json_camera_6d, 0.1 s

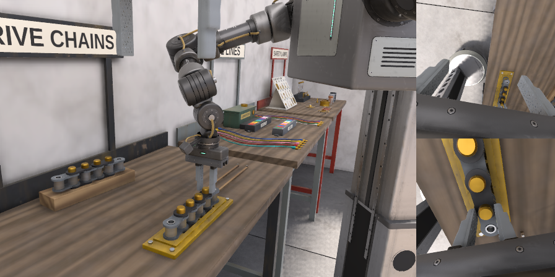R -6 137 909, -3 97 25, -89 -14 44, 28. L -52 -104 362, -2 97 25, -83 -16 53, 110. Base. Camera 440, 3 -97 -25
{"right": {"position": [-0.006, 0.137, 0.909], "rotation": [-0.457, 0.210, -0.864, -0.889, -0.138, 0.437], "gripper": 0.028}, "left": {"position": [-0.052, -0.104, 0.362], "rotation": [-0.556, 0.199, -0.807, -0.831, -0.161, 0.533], "gripper": 0.110}, "base": [0.000, 0.000, 0.000]}

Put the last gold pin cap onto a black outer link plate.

{"right": {"position": [-0.006, 0.137, 0.909], "rotation": [-0.458, 0.210, -0.864, -0.889, -0.139, 0.437], "gripper": 0.033}, "left": {"position": [-0.052, -0.104, 0.362], "rotation": [-0.556, 0.198, -0.807, -0.831, -0.161, 0.533], "gripper": 0.110}, "base": [0.000, 0.000, 0.000]}
